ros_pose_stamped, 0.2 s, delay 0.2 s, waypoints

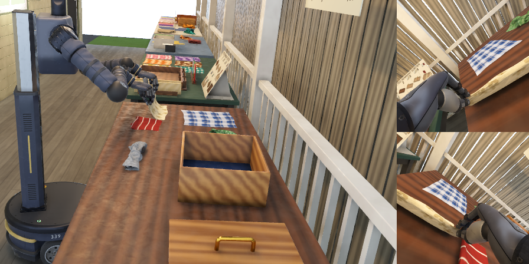R 494 -97 91, 32 -9 -94, 90 -27 33, 0, tips 15 37 125, 24 50 126, 6 51 126, -10 43 56, -22 42 51. L 565 134 92, 32 -10 -94, -90 27 -34, 0, tips 15 -35 125, 24 -49 125, 8 -49 126, -10 -43 56, -22 -42 51. Base. Camera 71 -2181 686, 30 89 -33, 95 -30 8
right_pose: {position: {x: 0.4940, y: -0.0974, z: 0.0906}, orientation: {x: 0.791, y: 0.588, z: 0.103, w: 0.134}}
right_gripper: {position: 0.0000}
right_thumb: {thumb_x: 0.0146, thumb_y: 0.0371, thumb_z: 0.1254}
right_index: {index_x: 0.0238, index_y: 0.0504, index_z: 0.1258}
right_middle: {middle_x: 0.0055, middle_y: 0.0510, middle_z: 0.1263}
right_ring: {ring_x: -0.0097, ring_y: 0.0430, ring_z: 0.0558}
right_little: {little_x: -0.0220, little_y: 0.0419, little_z: 0.0508}
left_pose: {position: {x: 0.5646, y: 0.1340, z: 0.0924}, orientation: {x: -0.587, y: 0.791, z: -0.138, w: 0.101}}
left_gripper: {position: 0.0000}
left_thumb: {thumb_x: 0.0150, thumb_y: -0.0354, thumb_z: 0.1255}
left_index: {index_x: 0.0238, index_y: -0.0487, index_z: 0.1252}
left_middle: {middle_x: 0.0082, middle_y: -0.0488, middle_z: 0.1260}
left_ring: {ring_x: -0.0101, ring_y: -0.0428, ring_z: 0.0559}
left_little: {little_x: -0.0220, little_y: -0.0419, little_z: 0.0511}
base: {forward: 0.0000, left: 0.0000, turn_left: 0.000}

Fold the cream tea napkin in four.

right_pose: {position: {x: 0.4769, y: -0.0922, z: 0.0767}, orientation: {x: 0.793, y: 0.589, z: 0.095, w: 0.125}}
right_thumb: {thumb_x: 0.0170, thumb_y: 0.0584, thumb_z: 0.1176}
right_index: {index_x: 0.0209, index_y: 0.0405, index_z: 0.1218}
right_middle: {middle_x: 0.0058, middle_y: 0.0412, middle_z: 0.1211}
right_ring: {ring_x: -0.0098, ring_y: 0.0432, ring_z: 0.0556}
right_little: {little_x: -0.0216, little_y: 0.0419, little_z: 0.0508}
left_pose: {position: {x: 0.5474, y: 0.1392, z: 0.0774}, orientation: {x: -0.588, y: 0.795, z: -0.122, w: 0.091}}
left_thumb: {thumb_x: 0.0174, thumb_y: -0.0584, thumb_z: 0.1173}
left_index: {index_x: 0.0212, index_y: -0.0402, index_z: 0.1217}
left_middle: {middle_x: 0.0050, middle_y: -0.0395, middle_z: 0.1212}
left_ring: {ring_x: -0.0098, ring_y: -0.0415, ring_z: 0.0573}
left_little: {little_x: -0.0216, little_y: -0.0419, little_z: 0.0511}
base: {forward: 0.0000, left: 0.0000, turn_left: 0.001}
